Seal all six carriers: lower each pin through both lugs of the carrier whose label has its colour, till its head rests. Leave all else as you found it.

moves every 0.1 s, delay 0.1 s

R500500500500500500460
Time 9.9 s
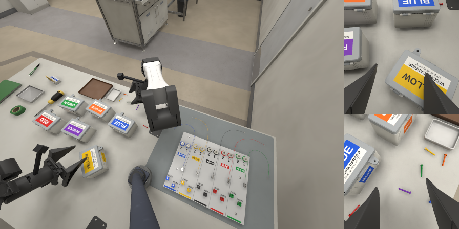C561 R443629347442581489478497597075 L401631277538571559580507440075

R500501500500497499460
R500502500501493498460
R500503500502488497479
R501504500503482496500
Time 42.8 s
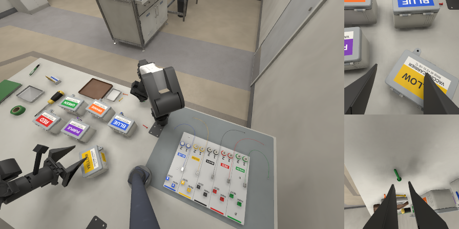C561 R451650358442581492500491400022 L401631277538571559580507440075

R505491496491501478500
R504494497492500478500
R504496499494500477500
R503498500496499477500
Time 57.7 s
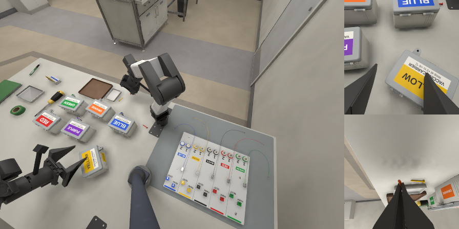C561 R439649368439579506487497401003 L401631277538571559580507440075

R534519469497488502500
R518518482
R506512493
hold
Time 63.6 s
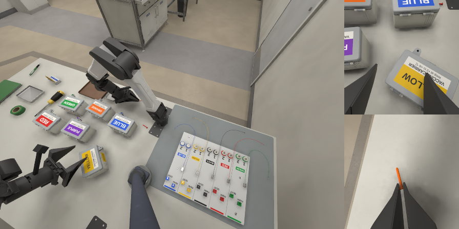C561 R448649359549587499498500400006 L401631277538571559580507440075

R474485495503506525500
R472486496503506525500
R472487495502505524500
R472488496501504523500
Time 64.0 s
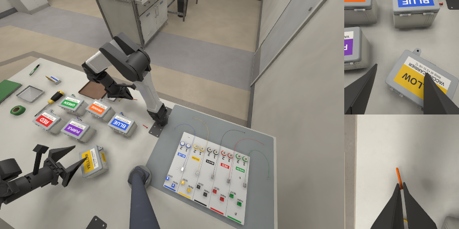C561 R440644358523597500490502400006 L401631277538571559580507440075

R472489497501504523500
R470489497501504524500
R470488498501504524500
R468488498500503524500
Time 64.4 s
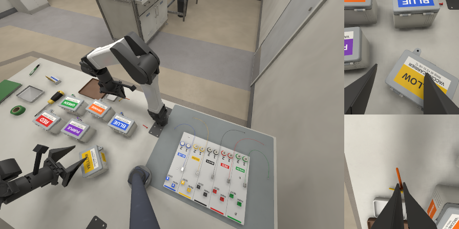C561 R429640357495600501485501401006 L401631277538571559580507440075

R466488499500502524500
R466489499500501524500
R466489500500500525500
R466489500500500525500
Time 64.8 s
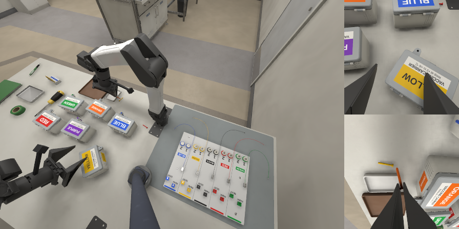C561 R418637356467594502483496401006 L401631277538571559580507440075

R466489499500499525500
R465490498500498524500
R467491498500497524500
R469493498500496523500
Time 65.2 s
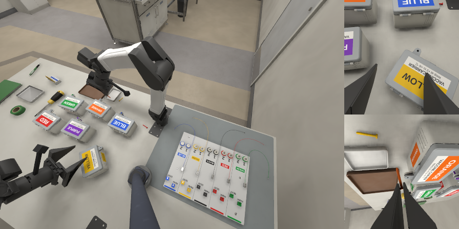C561 R406633355441581501487492401006 L401631277538571559580507440075

R474495496500495521500
R480497496500495517500
R487498497500497512500
R492499497500498508500
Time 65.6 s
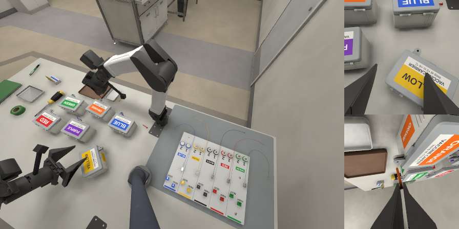C561 R396631355423564498494489401006 L401631277538571559580507440075

hold
R499500500
hold
hold
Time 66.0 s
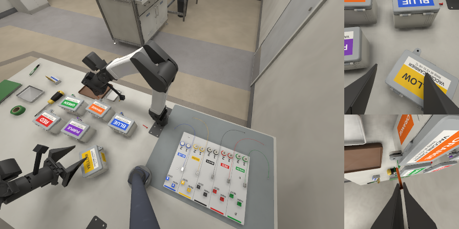C561 R394631354419559496497490401006 L401631277538571559580507440075

R500504501
R499508501500500499500
R499509502500500498500
R500509503
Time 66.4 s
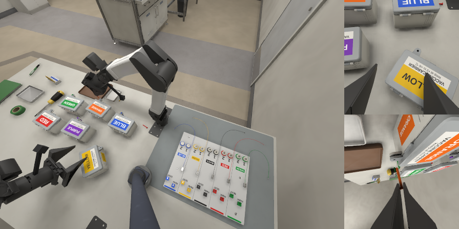C561 R394632354420559496497490401006 L401631277538571559580507440075

hold
R499502501500501499500
hold
hold
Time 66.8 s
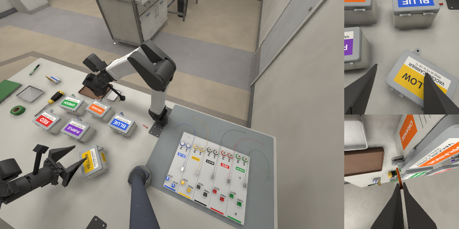C561 R394634354420561496496489401006 L401631277538571559580507440075

R499500500500500500500
R498500498499499501500
hold
hold
hold
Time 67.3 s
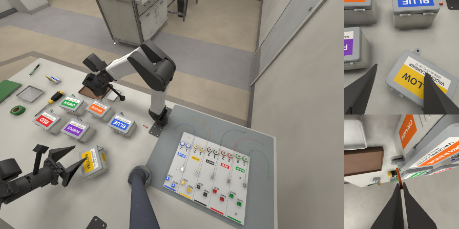C561 R394634354420560496497489401006 L401631277538571559580507440075

R500506499499500499500
R500509499498500498500
R500512499498500497500
R500511498498499497500
R501508500499500498500
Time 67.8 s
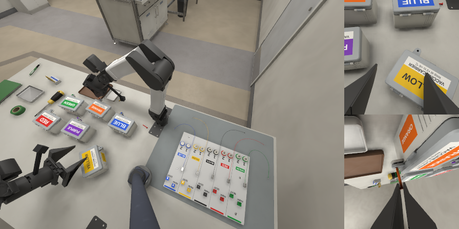C561 R394636354421561495497488401006 L401631277538571559580507440075

hold
hold
R500508500499500498509
R500513499498500497500
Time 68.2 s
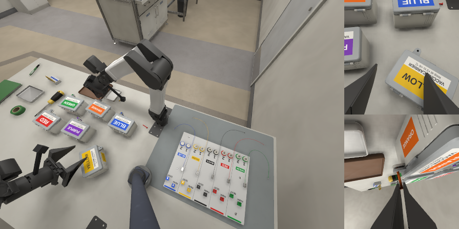C561 R394637354422562495496488401006 L401631277538571559580507440075

R500515500498500497500
R500512500499499497509
hold
hold
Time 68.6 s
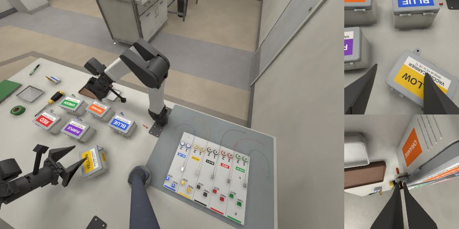C561 R394641354424565494496486401007 L401631277538571559580507440075

R500503499
hold
R500503500499500499510
R500503500499500499505
hold
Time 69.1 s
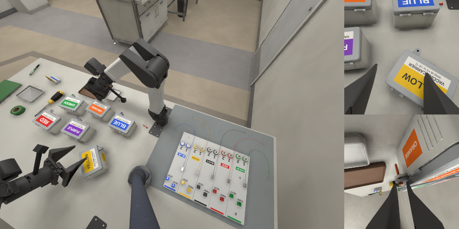C561 R394641354424565494496486401017 L401631277538571559580507440075

R499501499500500500500
hold
hold
R500502500
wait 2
R500492500500500501500
R501483500501499501500
R506482503504494498500
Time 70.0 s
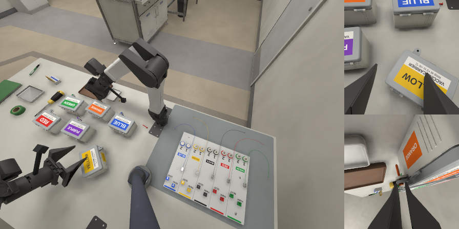C561 R394641354424565494496486401012 L401631277538571559580507440075

R511486508507488495510
R517492512509483493500
R519496512509481492500
R520499511508479491500
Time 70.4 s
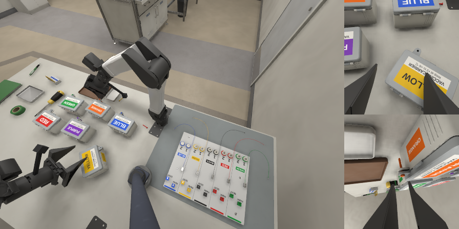C561 R397637356429569490507492401022 L401631277538571559580507440075

R520502510507478491500
R520504509505478492500
R520506509504477493500
R519508508502477495500
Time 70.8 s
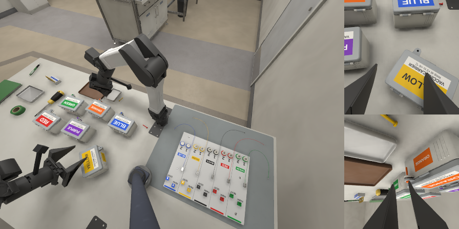C561 R404637360440578480530499405022 L401631277538571559580507440075

R518510507501476496500
R517512505499476497500
R515513504498476498500
R514516503496476500500
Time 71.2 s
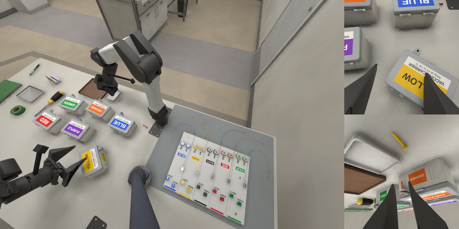C561 R411641362452581467555498417022 L401631277538571559580507440075

R513517503495477502500
R511517502494480503500
R508515501495484503500
R505511501496489503500
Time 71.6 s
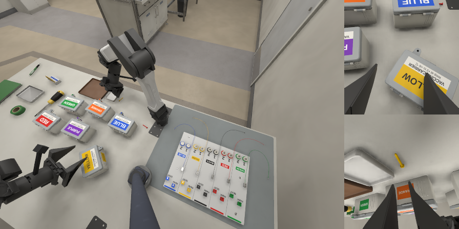C561 R416646363463579451575495435022 L401631277538571559580507440075

R502507501497493502500
R501504501
hold
hold
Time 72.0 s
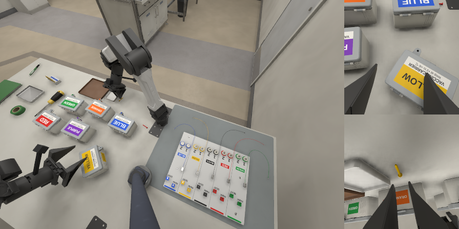C561 R417649363467576445582494443022 L401631277538571559580507440075

R500508500
R500514500499499500500
R501518500498499500500
R502516500
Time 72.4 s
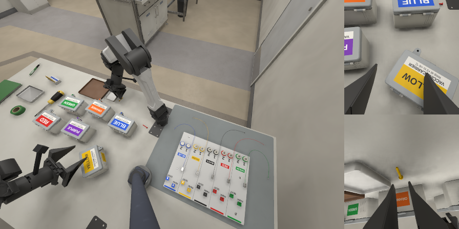C561 R417651363467576444582494444022 L401631277538571559580507440075

R501512499
R500509499
R500506500
R501506500499501500478
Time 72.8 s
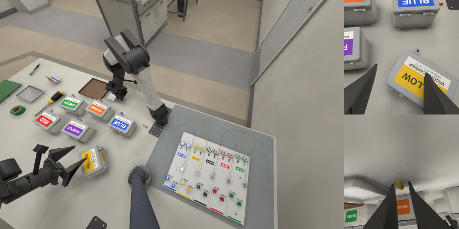C561 R417655363468576443583494444022 L401631277538571559580507440075

hold
hold
hold
hold
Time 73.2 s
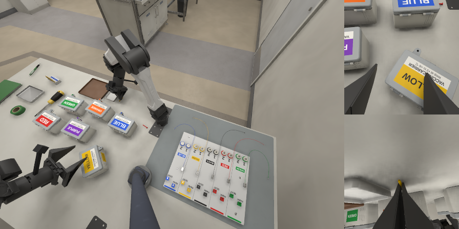C561 R417655363467575443582493444003 L401631277538571559580507440075

hold
R511496501501507499500
R522488503501514499500
R531485504502520499500
R532486505502522499500
R532491503502522499500
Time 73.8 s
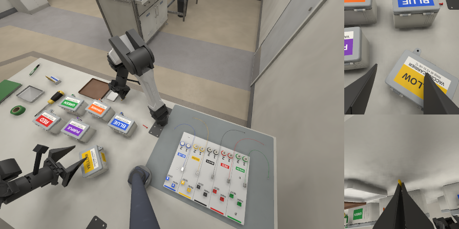C561 R423652363461576448574493434003 L401631277538571559580507440075

R533496500501522499500
R533499497501522499500
R532501495500522499500
R530503493500522500500
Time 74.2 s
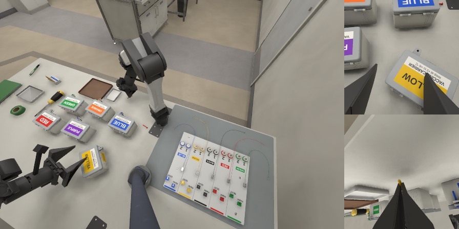C561 R434650364450577461555494416003 L401631277538571559580507440075

R529506492500522500500
R528507491500522500500
R525509491500521501500
R518512493499515500500
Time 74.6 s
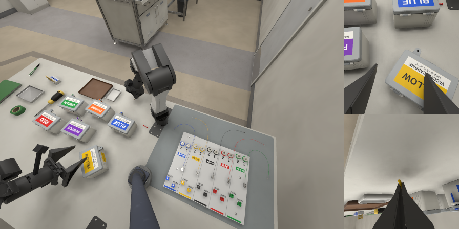C561 R443652362442578476531494405003 L401631277538571559580507440075

R510514495
R503511498
hold
R501503500
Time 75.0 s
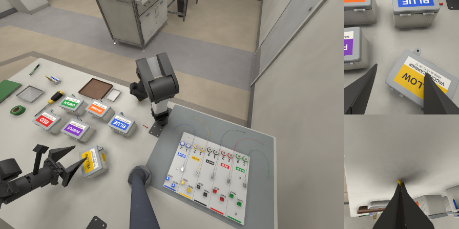C561 R447655360439577483520494402003 L401631277538571559580507440075

R501503500500500500500
hold
hold
R501503499500500500520
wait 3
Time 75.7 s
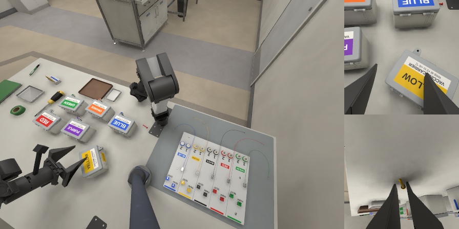C561 R447655361438577484519494402023 L401631277538571559580507440075

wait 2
R502493498 L498498498502502503500
R502484497499501499500 L496495495503504507500
R503480496497501493500 L494492491505507513500
R503482497496501486500 L492489489507509517500
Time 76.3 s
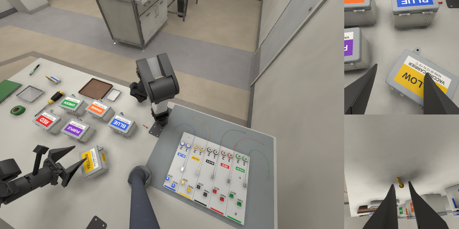C561 R448654360439577482519493402023 L401631276537572559578510439075

R504487497495500481500 L491488487508510519500
R505491496494500478500 L491488486508510520500
R506494496495500477500 L492489485507511520500
R506496496496499477500 L491489484506511520500
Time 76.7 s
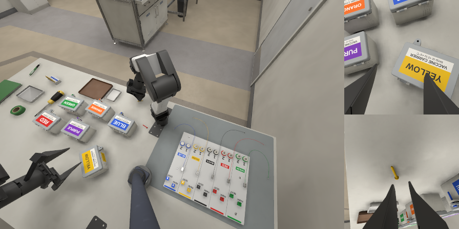C561 R449649358454586478517484403023 L398628272529573561567530432075

R505497498498499477500 L491490483506511520500
R504497499499499477500 L491491482505511521500
R503498501501498477500 L491491483505511521500
R503498502502498477500 L491491483504511521500
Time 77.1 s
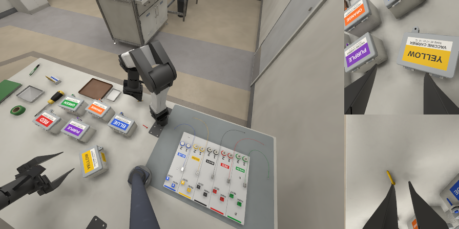C561 R451648357479594474512476404023 L395625266520575563549548427075

R501499503504497477500 L491492482503511521500
R500499503506497477500 L491493480502511521500
R498500504507496478500 L491493480502511521500
R497500504508496479500 L491493480501511521500
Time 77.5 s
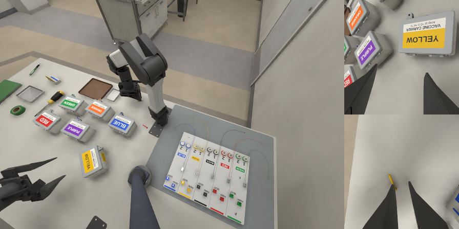C561 R452647358506597477509476403023 L393623261510576564526560425075

R496501505509495479500 L492493480500511521500
R494501505511494480500 L492494480500511521500
R493502506512493481500 L492494479499511521500
R491503505513492482500 L491494479499511521500
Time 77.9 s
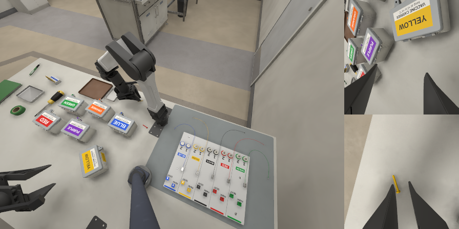C561 R451647359531594488509484402023 L390621254500577564500564423075

R491503505512493484500 L491493478498511521500
R492503503510494487500 L491494478497511521500
R494502502507496492500 L491493478496511521500
R496501501505497495500 L491494478496511520500
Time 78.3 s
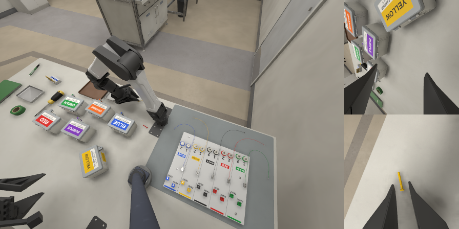C561 R449648361549587504516495401023 L387619247490577563475560424075

L491494477495511520500
L491495477494511520500
R499500501 L492494476494511520500
L492493476493511520500
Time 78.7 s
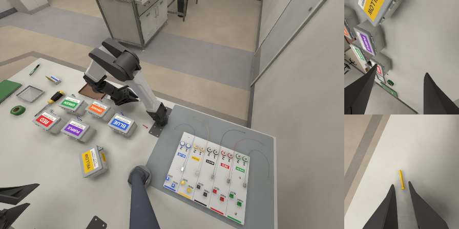C561 R448648361552585508518499402023 L384618239480577561453547425075

R499500500 L493492476492511520500
L493492476492511520500
L493492476491511519500
L494492476491510519500
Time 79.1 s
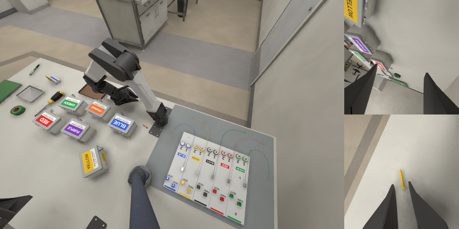C561 R448649361552585508518499402023 L382616231470576558434527430075

L495492479491509516500
L496493482493508514500
L497495487495506510500
L498496490496503507500
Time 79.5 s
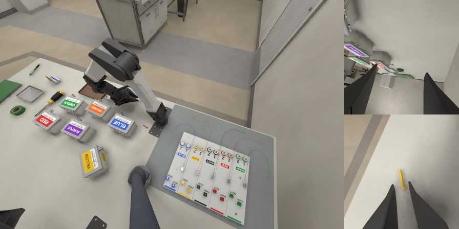C561 R448649361552585508518499402023 L380614224462575554423507436075

hold
hold
hold
R500507500
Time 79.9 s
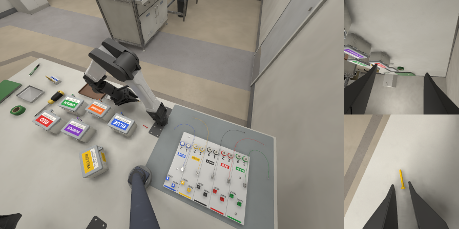C561 R448649361552585508518499402023 L380613222459574553421500438075

R500513499501499498500
R500516499
R501514498
R501510499500500498500
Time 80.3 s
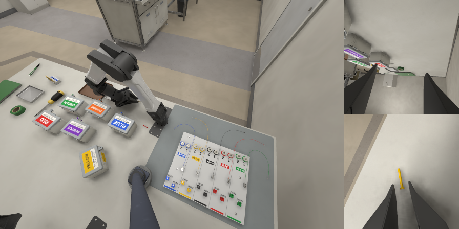C561 R447652361553584509519499402023 L380613222459574553421500438075

R501507500
R501505500
hold
R500503500501500500477
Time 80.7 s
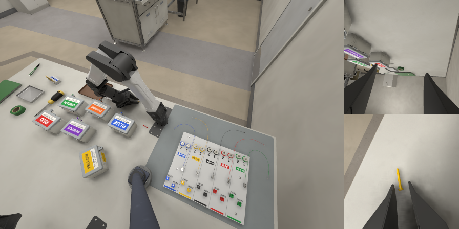C561 R448654360554584509519498402023 L380613222459574553421500438075

hold
hold
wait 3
R500494501
R499483500501499501500
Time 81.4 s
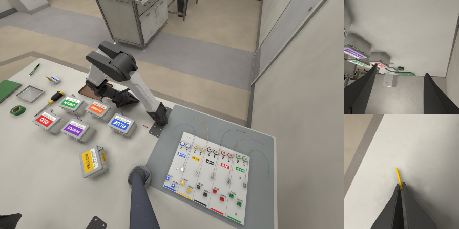C561 R448654360554584509518498402006 L380613222459574553421500438075

R491469498504499508500
R481459497507498515500
R475459491508498521500
R474464485507498522500
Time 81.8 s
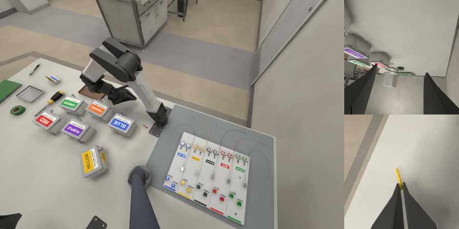C561 R444644360545588513520505402006 L380613222459574553421500438075

R476472480506498523500
R477476476504498523500
R476479473503498524500
R476481471501498524500
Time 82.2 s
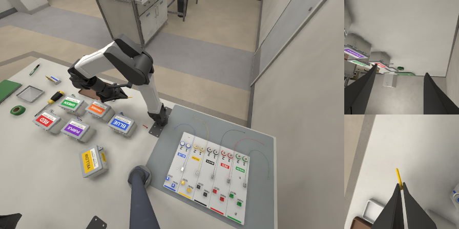C561 R436635353520596520519517403006 L380613222459574553421500438075

R476484468500498524500
R477486466498498524500
R479488464496497523500
R479488462495496523500
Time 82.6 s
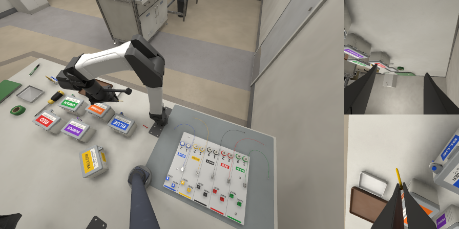C561 R427630342491598520516521404006 L380613222459574553421500438075

R480489460493496523500
R481490458492496523500
R483492457490495522500
R484493455489494521500
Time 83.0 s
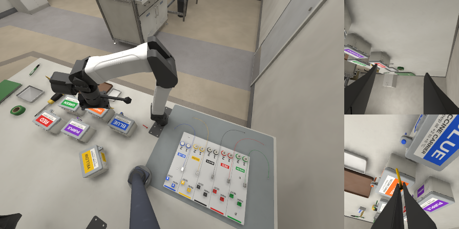C561 R420626329464593511516517403006 L380613222459574553421500438075

R486494453488494519500
R487496451487494519500
R490498449485493518500
R493501448484492517500
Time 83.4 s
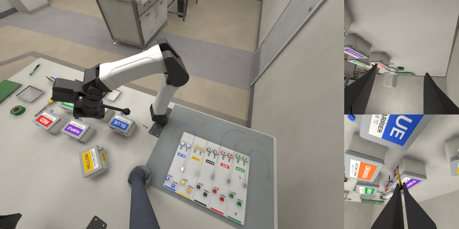C561 R415624313443582495520507402006 L380613222459574553421500438075

R496506446484491515500
R499510446484490514500
R503514451485491511500
R506515459487492508500
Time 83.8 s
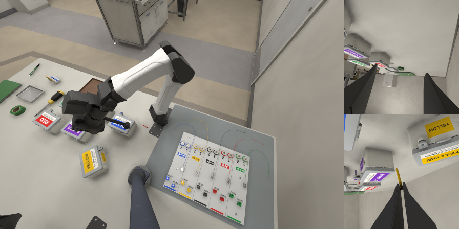C561 R414627295432568473530493405006 L380613222459574553421500438075

R506513471490494505500
R505510481493496503500
R503506490
hold
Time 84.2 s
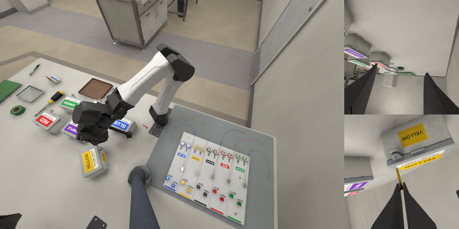C561 R415631285430561462537485408006 L380613222459574553421500438075

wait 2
R502507499501499498500
R502513499502500496500
R502518500503500495500
R502519500503500494500
